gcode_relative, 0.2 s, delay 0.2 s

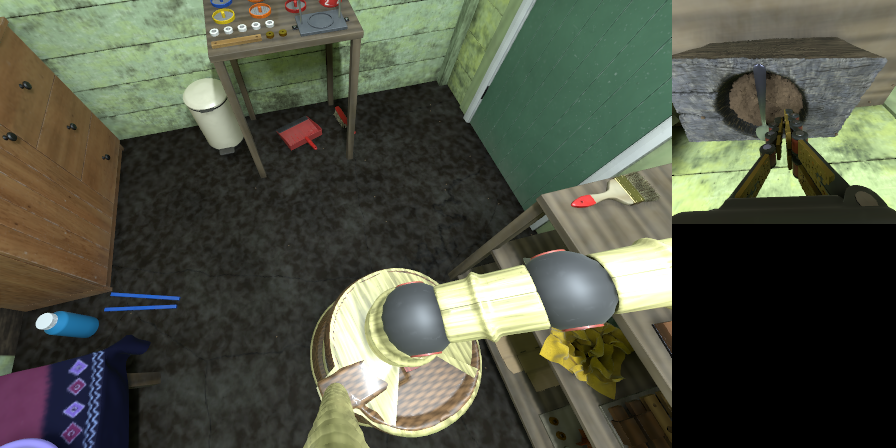R -248 -900 986, -11 -44 -89, 96 -26 1, 2. Base. Head -25 64. Camera 23 154 1492, 40 -18 -90, -42 -91 -1

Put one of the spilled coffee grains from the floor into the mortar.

G91 G1 X0.0 Y0.0 Z0.0 A0.0 B0.0 C0.0 S6.1
